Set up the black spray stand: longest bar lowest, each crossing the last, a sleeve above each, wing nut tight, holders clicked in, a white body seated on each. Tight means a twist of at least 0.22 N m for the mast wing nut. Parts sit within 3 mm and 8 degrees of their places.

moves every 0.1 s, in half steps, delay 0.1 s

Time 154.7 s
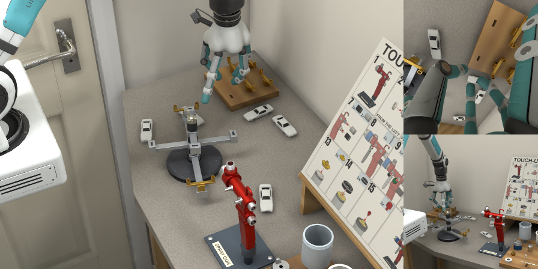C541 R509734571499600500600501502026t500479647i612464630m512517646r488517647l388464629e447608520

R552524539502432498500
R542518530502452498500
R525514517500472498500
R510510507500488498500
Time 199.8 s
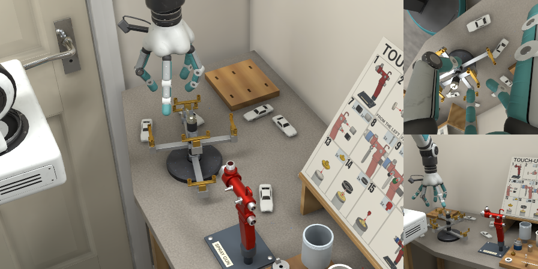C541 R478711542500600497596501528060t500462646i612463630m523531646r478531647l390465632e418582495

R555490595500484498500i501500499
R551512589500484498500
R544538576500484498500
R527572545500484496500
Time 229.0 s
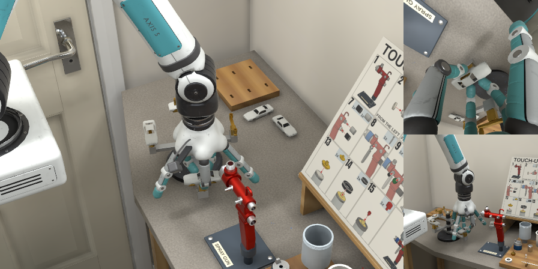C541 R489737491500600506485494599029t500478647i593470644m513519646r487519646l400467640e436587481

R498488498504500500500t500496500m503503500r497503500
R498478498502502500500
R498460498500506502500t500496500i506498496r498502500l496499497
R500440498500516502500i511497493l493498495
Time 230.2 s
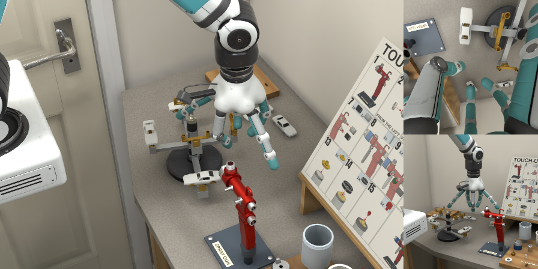C541 R512717498500600505577497563040t500472647i612463630m516523647r484523647l388464630e438588484

R582530528498596502500
R584530527496594502500
R586532527496594500500
R586540527498594500500l499500500
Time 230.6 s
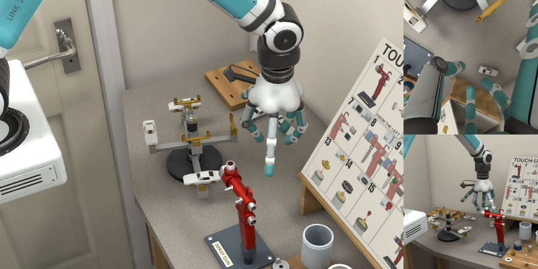C541 R531724504499600502600501496040t500472647i612463629m516523647r484523647l388464629e454600488

R578552526498586498500
R563564521498576498500
R541566514500558498500
R520560505500540498500
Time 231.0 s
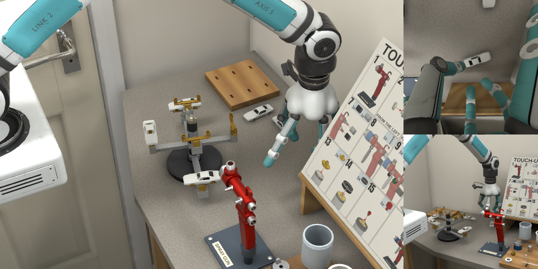C541 R547736510499600500579501439040t500471647i612463629m516523647r484523647l387464629e467616492

R508544502500524498500
R500526500500512498500
R498512498
hold
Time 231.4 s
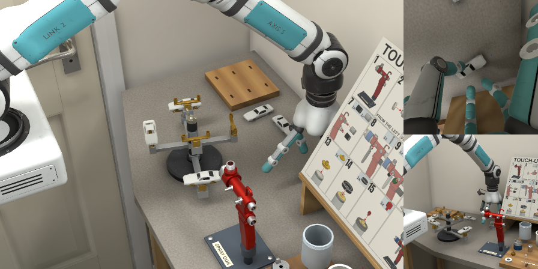C541 R549745510500600500568500427040t500471647i612463629m516523647r484523647l387464629e470620493

hold
hold
R498506498
R498518498
R498528498
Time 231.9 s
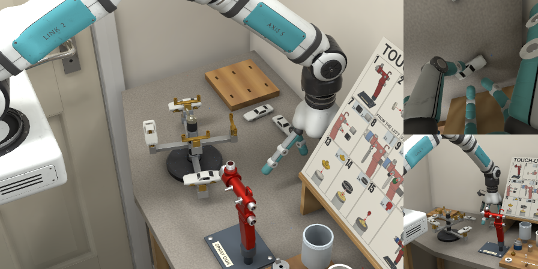C541 R549747510500600500568500427040t500471647i612463629m516523647r484523647l387464629e470621493

R498532498
R500528500
R498520500
R498508498
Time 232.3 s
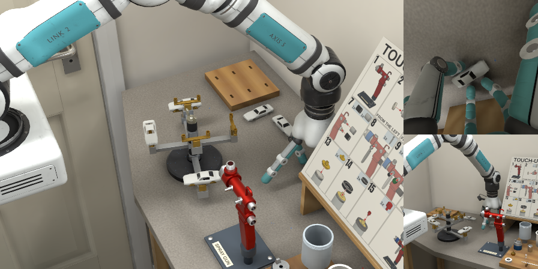C541 R549753510500600500568500427040t500471647i612463629m516523647r484523647l387464629e472625494

hold
hold
Rt500504500m498497500r502497500
Rt500506500m497495500r503495500
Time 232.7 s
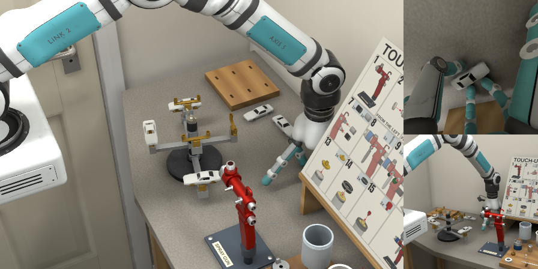C541 R549753510500600500568500427039t500472647i612463629m516523647r484522647l387464629e472625494

hold
Rt500506500m497495500r503495500
Rt500506500m497495500r503496500
Rt500501500m497495500r501499500
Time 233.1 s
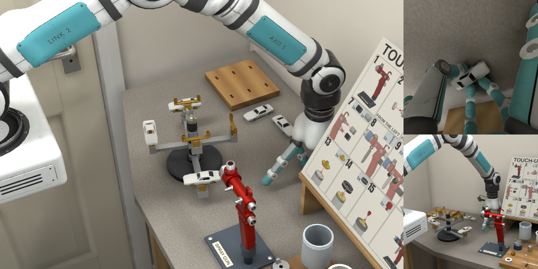C541 R549753510500600500568500427028t500478648i612463629m513518647r487518648l387464629e472625494

Rt500504498m498497498r502497498l501500501
Rt500508495i496502503m497495496r504494496l503501503
R496504498t500512494i494502505m495493495r506492495l506501505
Ri494502505r505492496l507502506
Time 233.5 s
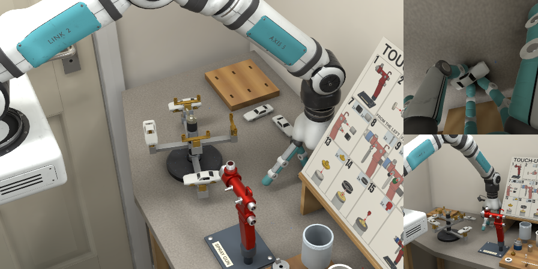C541 R549754510500600500568500427025t500479647i609465632m512517646r488517646l390464632e472625494

R498496498t500510495i494502505l506502505
R498488498i494502505r504492496l506502505
R492474502i494502504m496492496l506502505
R481458511i494502504m497492496l506502504
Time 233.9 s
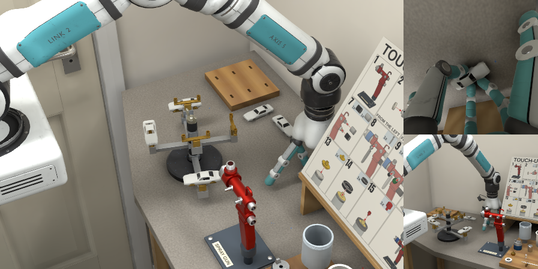C541 R548751510500600500568500427025t500479647i602467638m511517646r488517646l397467638e471623494

R467444524i494502504r503492496l503501502
R452434537i493502504l502500501
R450432539500484500500i493502504l503501502
R456442533500456500500i493502504
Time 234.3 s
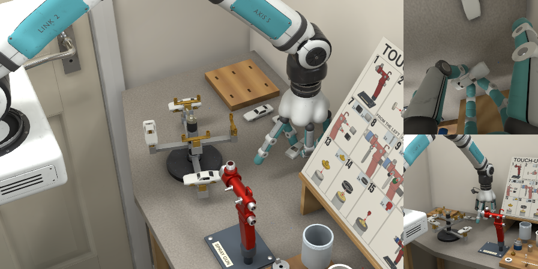C541 R540738518501600500572499430025t500479647i594469643m512517646r488517646l401468641e463611496

R465456524500434502500
R473464518500422502500
R479470515500418502500
R479472513500418500500
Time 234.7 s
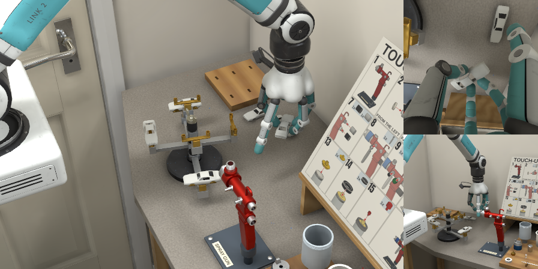C541 R533730522500600500598500479025t500479647i590470645m512517646r488517646l404469642e456605497

R481474513500416500500
R483474511500416502500
R483478511500416502500
R483478511500416500500m498492496r502491496l501500500
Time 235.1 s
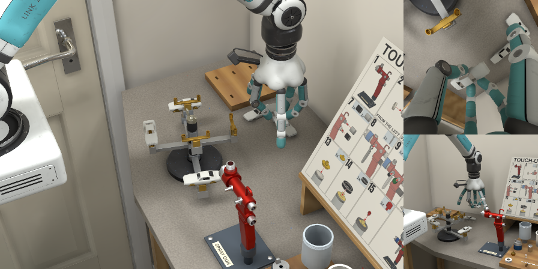C541 R529725525500600500591500542025t500479647i590471645m512517646r488517646l404469642e452601497

R480478509500418500500
R480478509500418500500
R480480507500416500500m498493497l503501501
R480480507500416500500
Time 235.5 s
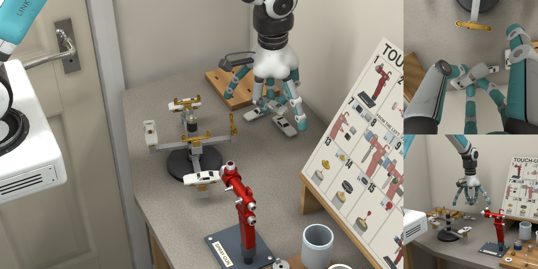C541 R525720528500600500548500588025t500479647i590471645m511516646r488516646l406469643e448598498

R478480507500416500500l504502502
R478482505500416500500l504501502
R476482503500416502500
R474482501500416502500
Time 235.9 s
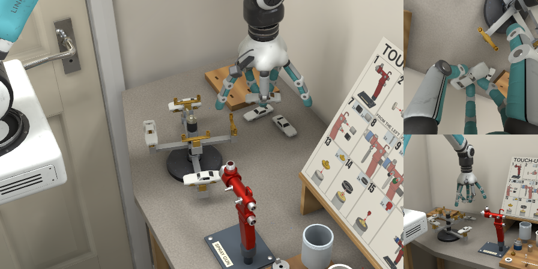C541 R521717530500600500486500599025t500479647i590471645m512516646r488516646l410471645e444595497

R474484501500416500500
R472488500500418500500
R470488496500418500500
R467492492502416500500
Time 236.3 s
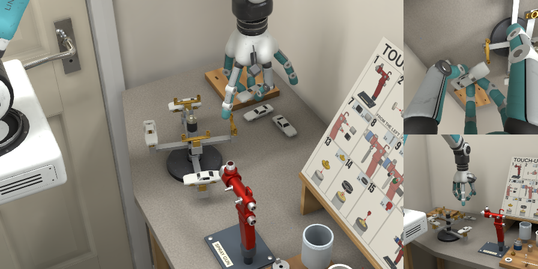C541 R515714530500600500430500572025t500479647i590471645m512516646r488516646l411471645e439591496

R465494488502416500500
R463498486500416500500m499492497r502492496
R463498486500420500500
R463498484500428500500
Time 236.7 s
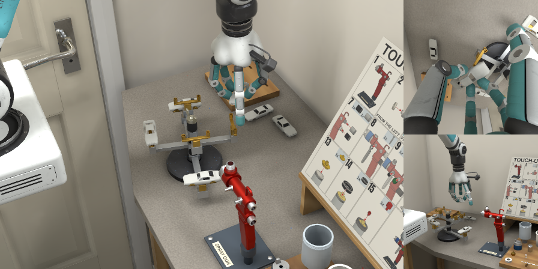C541 R507714528500600500401500517025t500479647i590471645m512516646r488516646l411471645e434588494

R469502486500446500500
R479504491500468500500
R490506495500486502500
hold
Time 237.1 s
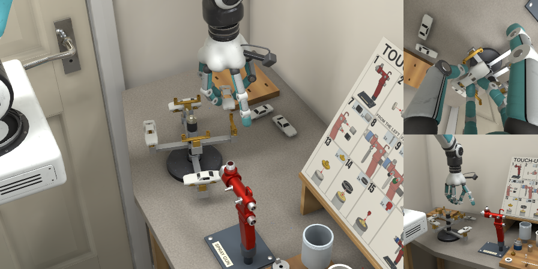C541 R503715526500600500401500488025t500479647i590471645m512516646r488516646l411471645e432587493

R498500496500500500500
hold
hold
hold
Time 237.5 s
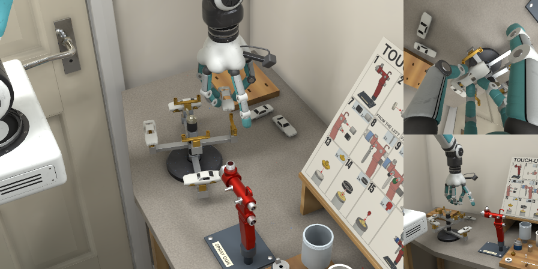C541 R502715526500600500401500488025t500479647i590471645m512516646r488516646l411471645e431586493

R500498498
hold
R500498496
Rt500511494m499492497r501492497
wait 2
R506508492500496500500
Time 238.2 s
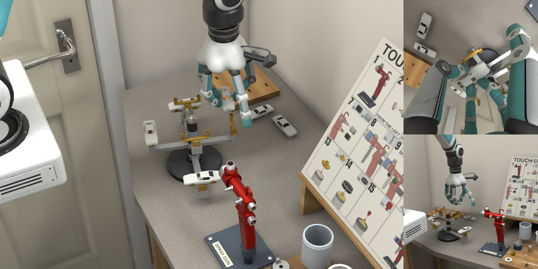C541 R503715526500600500401500488025t500479646i590471645m512516646r488516646l411471645e432587493

R511520485500494500500
R513528483
R511528487500496498500
R506528492
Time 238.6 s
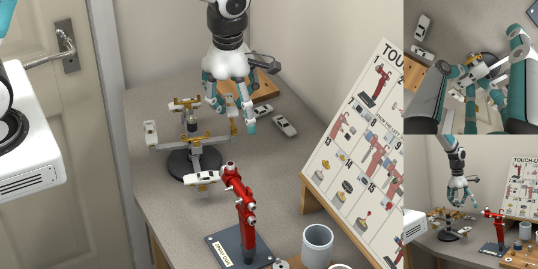C541 R505720523500600500401500485025t500479646i590471645m512516646r488516646l411471645e436589494

R500526496
R498522496
R498516498
R500510498
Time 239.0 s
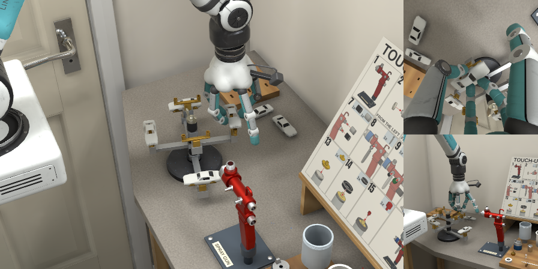C541 R506725523500600500401500484025t500479646i590471645m512516646r488516646l411471645e439591495

R498506498
R498504498
R498504498
hold
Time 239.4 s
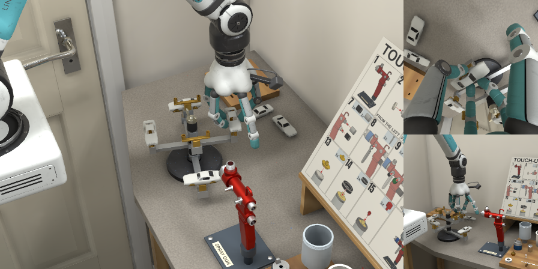C541 R505727523500600500401500484025t500479646i590471645m512516646r488516646l411471645e440591495

hold
hold
R500498498
R500496498
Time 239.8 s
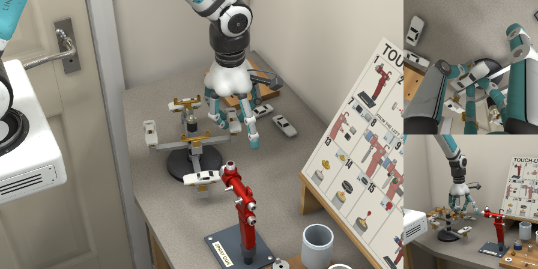C541 R506727523500600500401500484025t500479646i590471645m512516646r488516646l411471645e440591495

R500496498
hold
hold
R498498500
hold
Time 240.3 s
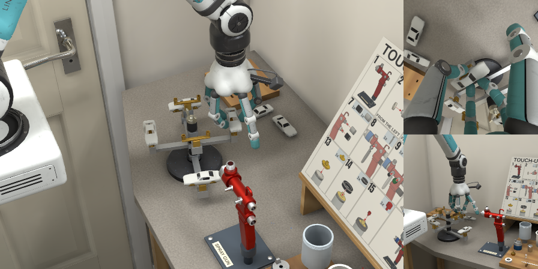C541 R506727523500600500401500484025t500479646i590471645m512516646r488516646l411471645e440591495

R496498498
R496498496
R498498494
hold
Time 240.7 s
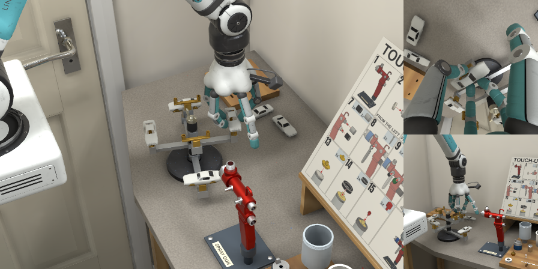C541 R505727523500600500401500484025t500479646i590471645m512516646r488516646l411471645e439591495

R500500496
R502500498
hold
Rm500492497r500491497
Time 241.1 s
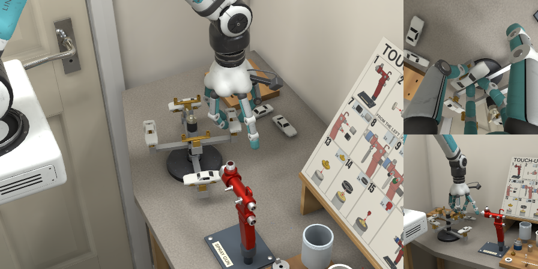C541 R506727522500600500401500484025t500479646i590471645m512516646r488516646l411471645e440591495

R500498500
R500500500
R498502498
hold
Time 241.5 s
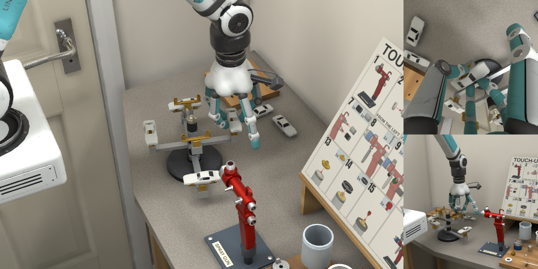C541 R506727523500600500401500484025t500479646i590471645m512516646r487516646l411471645e440592496

hold
hold
R498500498t500506498m500496499r500496499
R498502498t500501500m500499500r500499500
Rt500499500m500501500r500501500
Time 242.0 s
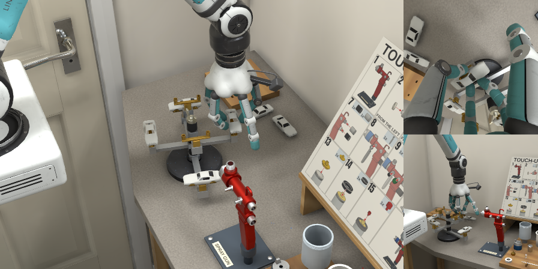C541 R506728523500600500401500484026t500478647i590471645m512517646r487516647l411471645e440592496

Rm501501500r499501500
Rt500499499
R500496498m502501500r498501500
R498488498t500495500i502500499m504504500r496504500l498500499
R498474496t500492500i512496493m505507500r495507500l488496493
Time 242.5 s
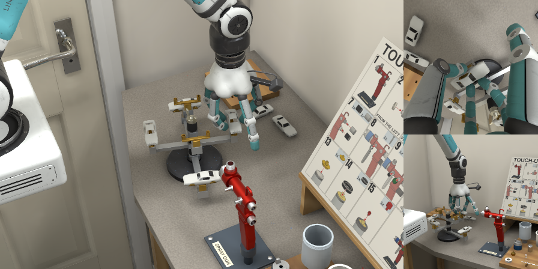C541 R506728523500600500401500484030t500476646i590471645m513518647r486518647l411471645e440591495

R498452496t500490500i513496492m506509500r494509500l487496492
R500436498i513496492m505508500r495508500l487496492
R510434505i512496491r497505500l489496492
R523452517i510497492l491497493
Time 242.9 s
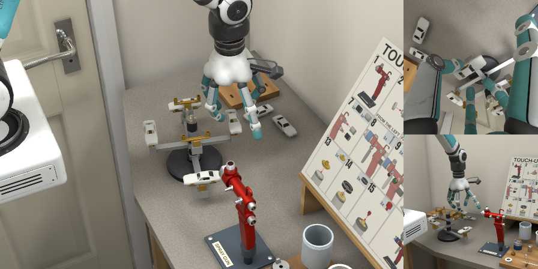C541 R506717523501600500401501484051t500466647i604466637m520527646r480527647l397466637e434587493

R544504534i507498494l492498494
R563554549
R571578554500502502500
R571580556
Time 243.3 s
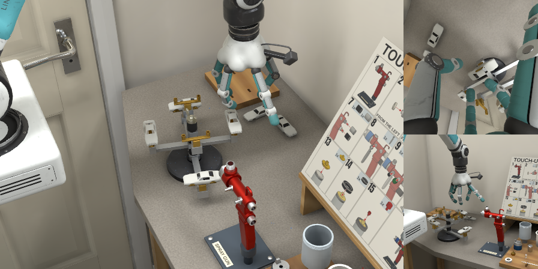C541 R517721531500600499401500484054t500465647i612464630m521529646r479528647l388464630e446597500

R569578554502504498500
R565574550
R556564543502502498500
R544552534502502498500
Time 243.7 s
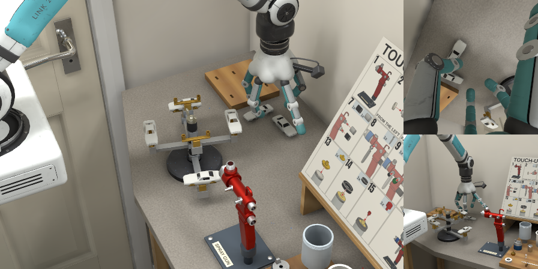C541 R532738543499600499401499487054t500465647i613463629m521529646r479528647l388464630e461615509

R527534521l500500499
R513520509
R504508502
hold
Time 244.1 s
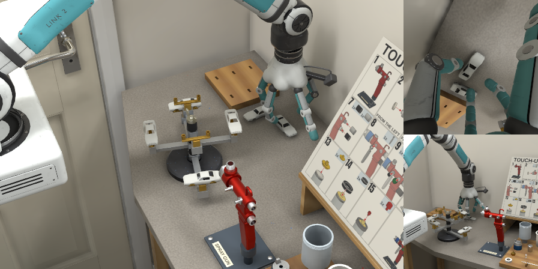C541 R537745548500600500401500487054t500465647i613463629m521529646r479528647l388464629e464621511

R500500498l500500501
hold
Rl500500501
R498506496
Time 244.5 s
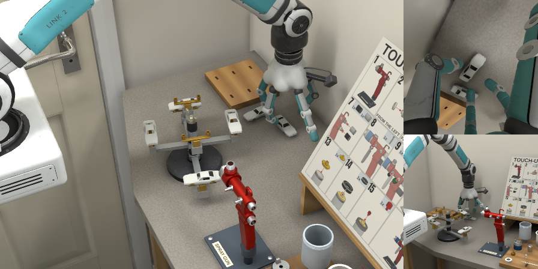C541 R537745548500600500401500487054t500465647i613463629m521529646r479528647l387464629e464621511

R496516494500498500500
R494528494l499499499
R496534496500498500500
R498530498
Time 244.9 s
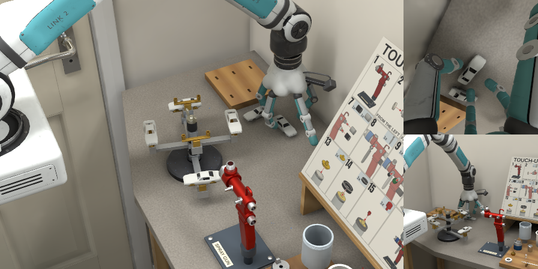C541 R537750547500600500401500487054t500465647i613463629m521529646r479528647l388464630e466624512

R498520498
R498508498
hold
hold
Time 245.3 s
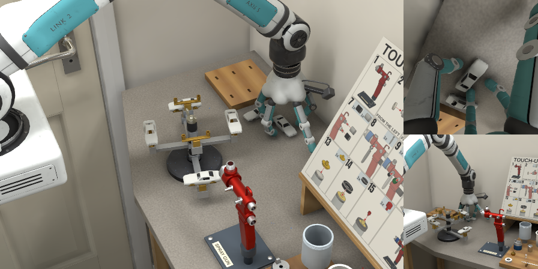C541 R537754547500600500401500486054t500465646i613463629m521528646r479528646l387463629e466626512

Rt500503500m498498500r502498500
Rt500505500m497497500r503497500
Rm497496500
Rt500505500m498496500r503496500
Rt500505500m498496500
